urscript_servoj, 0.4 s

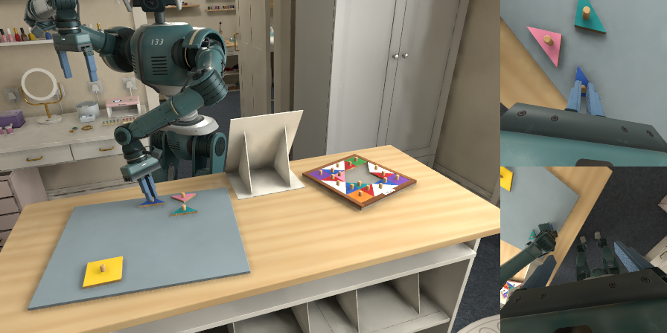R joints 119 10 -91 83 -62 97 -105, 416 18 405, 0 0 -100, 0 -100 0, 110. L joints 83 39 -116 104 -111 78 158, 413 227 39, 3 29 -96, 100 -9 0, 10. Torso joints 483. Base. Camera 1074 1006 613, -76 -47 -45, -51 86 -4
servoj([2.0687, 0.1764, -1.5819, 1.4527, -1.0902, 1.6997, -1.8363]) # right
rq_move(0) # right
servoj([1.4536, 0.6744, -2.0199, 1.8237, -1.9370, 1.3678, 2.7499]) # left
rq_move(231) # left
set_torso([0.483])
set_base([0.000, 0.000, 0.0000])

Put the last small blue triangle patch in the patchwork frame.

servoj([2.0656, 0.1762, -1.5841, 1.4543, -1.0926, 1.6964, -1.8362]) # right
servoj([1.5159, 0.6943, -2.0120, 1.8675, -1.8886, 1.4029, 2.7426]) # left
rq_move(255) # left
set_torso([0.484])
set_base([0.000, 0.000, 0.0002])
